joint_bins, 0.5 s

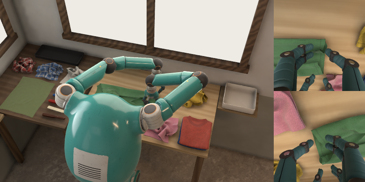R joints 107 62 -99 126 79 -66 7, 390 -144 816, 5 0 -100, 14 99 1, 28, tips 0 -23 146, 12 22 147, -12 22 147. L joints 111 5 -88 48 98 -79 155, 509 -140 818, -4 0 -100, 0 -100 0, 28, tips 0 23 146, 12 -22 147, -12 -22 147. Torso joints 430. Base. Camera -854 -470 2407, 63 21 -75, 30 -95 -2

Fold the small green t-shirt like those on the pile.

118 117 125 120 115 132 134 57 128 128 128 128 128 128 128 128 128 119 123 126 120 122 134 124 56 128 128 128 128 128 128 128 128 128 128 128 128 128
